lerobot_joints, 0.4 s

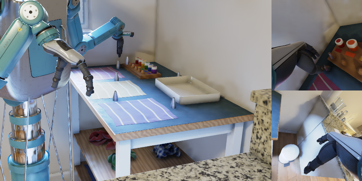R joints 24 31 -8 142 28 -114 31, 401 -250 215, 0 0 -100, 100 0 0, 96, tips 15 -12 123, 21 106 124, 4 106 125. L joints -11 28 75 92 -6 -83 44, 52 772 90, -6 9 -99, 40 -91 -11, 40, tips 15 -20 124, 22 -75 126, 4 -74 126. Torso joints 336. Base. Camera 928 -1029 508, -37 88 -31, 92 40 2
{"right_j1.pos": 24.3, "right_j2.pos": 30.6, "right_j3.pos": -7.8, "right_j4.pos": 142.5, "right_j5.pos": 28.5, "right_j6.pos": -114.5, "right_j7.pos": 31.4, "right_grip.pos": 100, "right_thumb_x.pos": 15.0, "right_thumb_y.pos": -12.0, "right_thumb_z.pos": 123.1, "right_index_x.pos": 21.2, "right_index_y.pos": 105.6, "right_index_z.pos": 124.3, "right_middle_x.pos": 4.0, "right_middle_y.pos": 106.3, "right_middle_z.pos": 125.3, "left_j1.pos": -10.8, "left_j2.pos": 27.8, "left_j3.pos": 75.0, "left_j4.pos": 91.7, "left_j5.pos": -6.4, "left_j6.pos": -82.5, "left_j7.pos": 43.6, "left_grip.pos": 42, "left_thumb_x.pos": 15.3, "left_thumb_y.pos": -19.5, "left_thumb_z.pos": 124.4, "left_index_x.pos": 21.6, "left_index_y.pos": -74.6, "left_index_z.pos": 125.5, "left_middle_x.pos": 3.7, "left_middle_y.pos": -74.2, "left_middle_z.pos": 125.9, "t1.pos": 336.2, "forward.pos": 0.0, "left.pos": 0.0, "turn_left.pos": 0.0}

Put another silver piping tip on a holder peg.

{"right_j1.pos": 24.3, "right_j2.pos": 30.6, "right_j3.pos": -7.8, "right_j4.pos": 142.5, "right_j5.pos": 28.5, "right_j6.pos": -114.5, "right_j7.pos": 31.4, "right_grip.pos": 100, "right_thumb_x.pos": 15.0, "right_thumb_y.pos": -12.0, "right_thumb_z.pos": 123.1, "right_index_x.pos": 21.2, "right_index_y.pos": 105.6, "right_index_z.pos": 124.3, "right_middle_x.pos": 4.0, "right_middle_y.pos": 106.3, "right_middle_z.pos": 125.3, "left_j1.pos": -7.5, "left_j2.pos": 25.9, "left_j3.pos": 73.6, "left_j4.pos": 86.9, "left_j5.pos": -12.6, "left_j6.pos": -79.8, "left_j7.pos": 51.3, "left_grip.pos": 42, "left_thumb_x.pos": 15.6, "left_thumb_y.pos": -20.0, "left_thumb_z.pos": 124.4, "left_index_x.pos": 21.6, "left_index_y.pos": -74.7, "left_index_z.pos": 125.5, "left_middle_x.pos": 3.7, "left_middle_y.pos": -74.3, "left_middle_z.pos": 125.8, "t1.pos": 336.1, "forward.pos": 0.0, "left.pos": 0.0, "turn_left.pos": 0.0}
